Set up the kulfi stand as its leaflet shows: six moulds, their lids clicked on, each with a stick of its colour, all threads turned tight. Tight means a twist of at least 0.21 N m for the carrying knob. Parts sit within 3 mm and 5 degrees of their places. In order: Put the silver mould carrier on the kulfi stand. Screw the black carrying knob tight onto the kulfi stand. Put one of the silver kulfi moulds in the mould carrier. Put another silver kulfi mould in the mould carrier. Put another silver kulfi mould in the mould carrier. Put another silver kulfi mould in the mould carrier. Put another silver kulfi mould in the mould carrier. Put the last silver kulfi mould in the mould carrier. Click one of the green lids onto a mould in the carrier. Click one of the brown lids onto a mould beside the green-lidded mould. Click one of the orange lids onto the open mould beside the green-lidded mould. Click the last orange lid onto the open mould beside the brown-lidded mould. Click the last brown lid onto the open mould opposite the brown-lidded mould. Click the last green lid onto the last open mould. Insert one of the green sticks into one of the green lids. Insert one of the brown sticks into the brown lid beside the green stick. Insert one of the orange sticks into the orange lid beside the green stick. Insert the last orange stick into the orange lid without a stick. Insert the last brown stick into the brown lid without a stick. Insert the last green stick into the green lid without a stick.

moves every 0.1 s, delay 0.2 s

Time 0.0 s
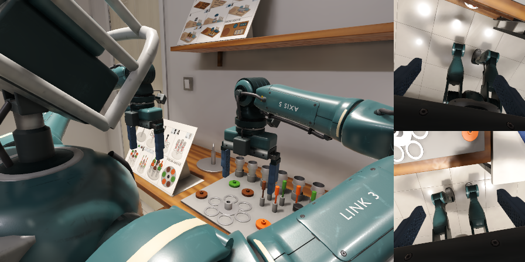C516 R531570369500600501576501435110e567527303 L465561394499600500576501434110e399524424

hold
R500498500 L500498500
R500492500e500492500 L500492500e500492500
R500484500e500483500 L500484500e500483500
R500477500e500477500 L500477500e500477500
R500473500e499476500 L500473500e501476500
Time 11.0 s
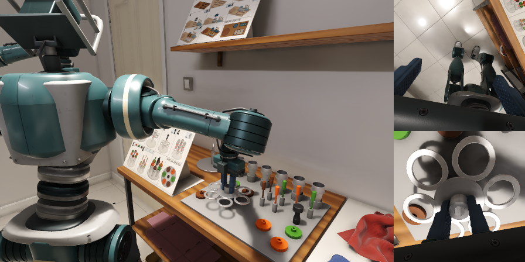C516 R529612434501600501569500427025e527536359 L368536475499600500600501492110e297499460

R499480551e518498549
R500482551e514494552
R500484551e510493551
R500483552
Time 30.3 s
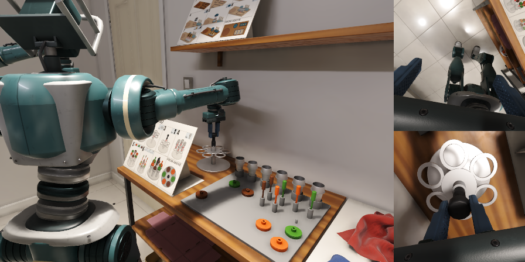C516 R521589520500600501411500455030e527524446 L368536475499600500600501492110e297499460

R500500500500555500500
R500500500499555500500
R500500500499556499500e498496502
R500500500499556499500
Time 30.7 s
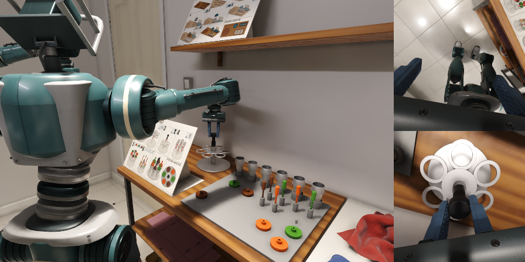C516 R521589520499600500406499533030e527524446 L368536475499600500600501492110e297499460

R500500500499555499500
R500500500499555499500
R500500500499555499500
R500500500499556499500e498496503
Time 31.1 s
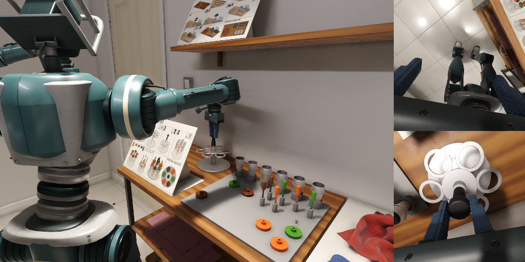C516 R521589520499600501459499591030e527524446 L368536475499600500600501492110e297499460

R500500500498556499500
R500500500498555499500
R500500500499555499500
R500500500499554500500
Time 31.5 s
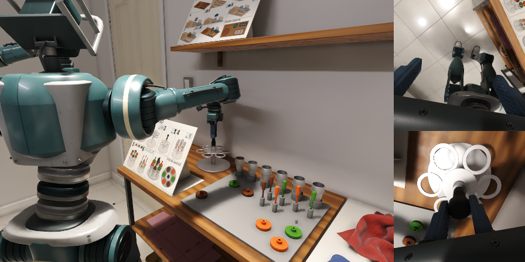C516 R521589520500600501537499593030e527522446 L368536475499600500600501492110e297499460

R500500500499545500500
R500500500499532500500
R500500500499517500500
hold
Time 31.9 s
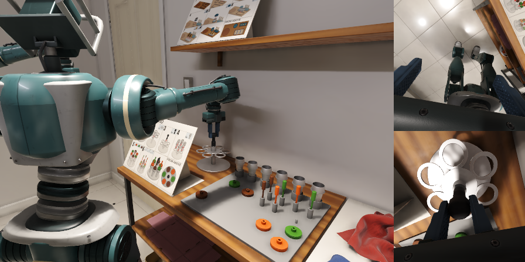C516 R521589520500600500588500547030e527522446 L368536475499600500600501492110e297499460

R500500500500501500500
hold
hold
R500500500500500501512
hold
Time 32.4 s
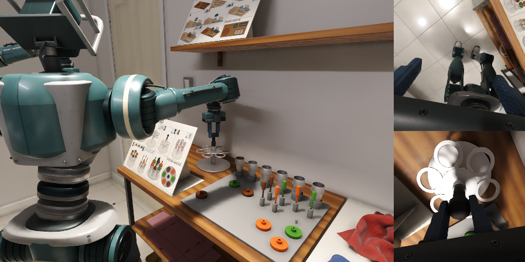C516 R521589520500600500592500538030e527522446 L368536475499600500600501492110e297499460

R500500500500500500500
hold
R500500500500498500500
R500500500500489500500e499496501
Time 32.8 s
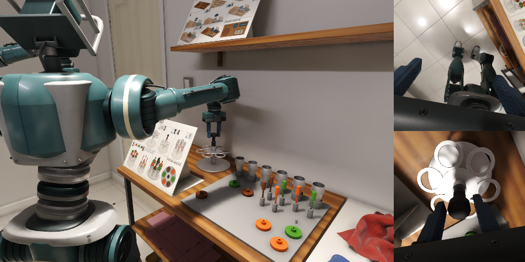C516 R521589520499600500593500538042e527522446 L368536475499600500600501492110e297499460

R500500500500477500500
R500500501500461500500
R500500500500450501500
R500500500500445501500
